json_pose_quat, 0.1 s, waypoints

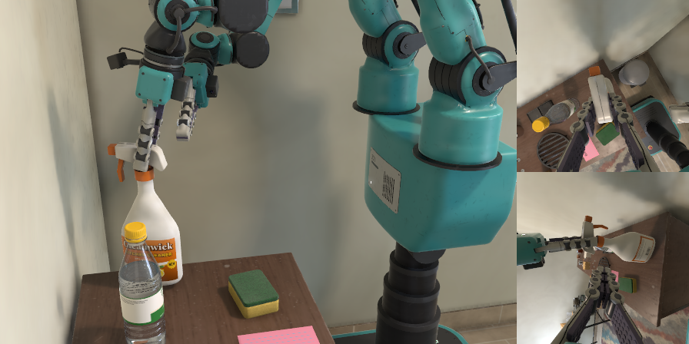R 575 106 263, 26 87 -43, -12 -41 -91, 0. L 648 212 261, 24 -7 -97, -30 -95 0, 23. Camera 632 1130 616, -18 -90 -39, -98 19 0
{"right": {"position": [0.575, 0.106, 0.263], "rotation": [0.530, -0.835, 0.123, -0.078], "gripper": 0.000}, "left": {"position": [0.648, 0.212, 0.261], "rotation": [0.018, 0.980, -0.152, 0.127], "gripper": 0.023}}

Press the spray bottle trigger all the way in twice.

{"right": {"position": [0.581, 0.130, 0.268], "rotation": [0.527, -0.838, 0.121, -0.075]}, "left": {"position": [0.631, 0.227, 0.296], "rotation": [0.019, 0.981, -0.144, 0.130], "gripper": 0.000}}
